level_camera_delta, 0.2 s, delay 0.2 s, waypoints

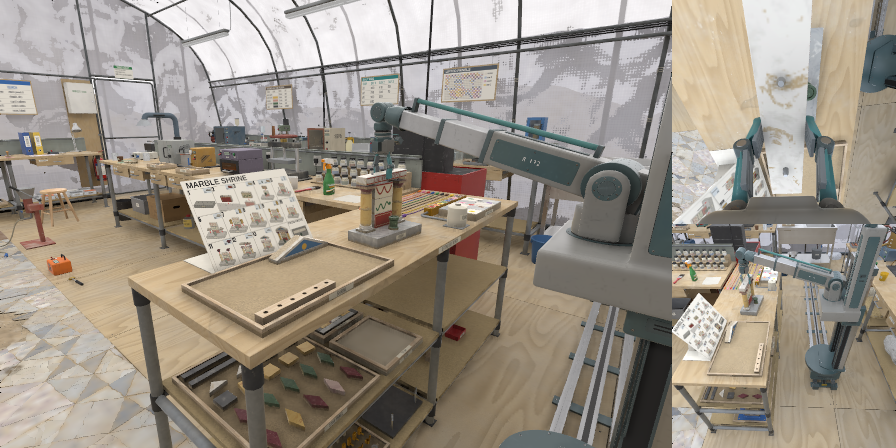R 177 191 1377, 3 100 3, 70 0 -72, 48. Base. Camera 1294, 0 27 96, 100 0 0

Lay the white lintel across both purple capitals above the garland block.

R502504500497500503490 B500499500
